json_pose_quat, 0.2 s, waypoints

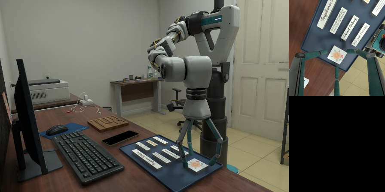R 535 216 35, 0 0 -100, -99 14 0, 77, tips 0 -45 200, 39 22 200, -39 22 200. Base. Camera 1016 524 355, -65 -74 -18, -74 67 -5
{"arm": {"position": [0.535, 0.216, 0.035], "rotation": [0.001, -0.657, 0.754, 0.001], "gripper": 0.077, "thumb": [0.000, -0.045, 0.200], "index": [0.039, 0.022, 0.200], "middle": [-0.039, 0.022, 0.200]}, "base": [0.000, 0.000, 0.000]}

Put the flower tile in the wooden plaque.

{"arm": {"position": [0.532, 0.215, 0.024], "rotation": [0.001, -0.655, 0.756, 0.001], "index": [0.040, 0.022, 0.199]}, "base": [0.000, 0.001, 0.000]}
